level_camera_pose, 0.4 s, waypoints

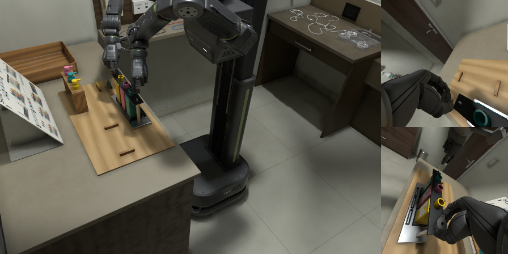R -296 743 1195, 0 100 0, 2 0 -100, 18, tips 13 22 104, 20 54 105, 6 52 105, -8 36 47, -18 35 43. L -177 699 1004, 1 100 0, -6 0 100, 18, tips 13 -23 104, 20 -53 105, 5 -54 105, -8 -35 47, -18 -35 43. Base. Camera 1698, 3 66 75, 100 -4 0
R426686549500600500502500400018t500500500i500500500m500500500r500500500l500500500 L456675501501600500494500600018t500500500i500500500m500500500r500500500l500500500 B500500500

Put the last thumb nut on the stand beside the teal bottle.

R426686549500600500502500400003t502524492i498486495m498490496 L455682501501600500481500598003t502478492i498511497m500511496l501501501
